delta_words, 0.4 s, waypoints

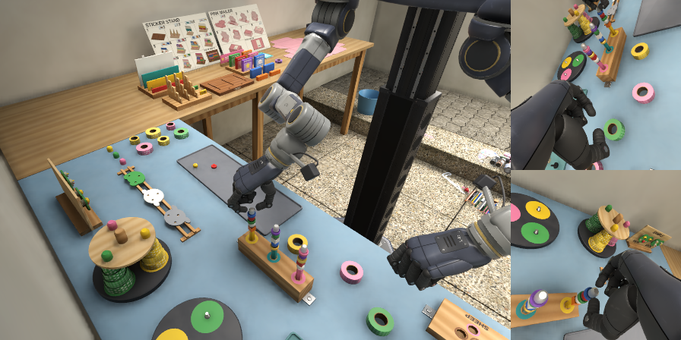R -7 501 486, -3 100 0, -97 -3 -22, 8, tips 17 30 106, 18 64 108, 6 43 74, -10 40 66, -21 39 60. L 298 502 320, -2 100 0, 99 2 -11, 11, tips 18 -29 106, 17 -65 108, 7 -44 74, -10 -40 66, -22 -39 60. Base. Camera 1444, 0 62 79, 100 0 0

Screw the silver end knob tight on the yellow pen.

R down 1 near 3 tipaway 0 close 8t500504500i501492499m501500500r500500500l500500499 L right 0 tipaway 0 open 1t500500500i502500500m500500499r500500500l500500500 B500500500
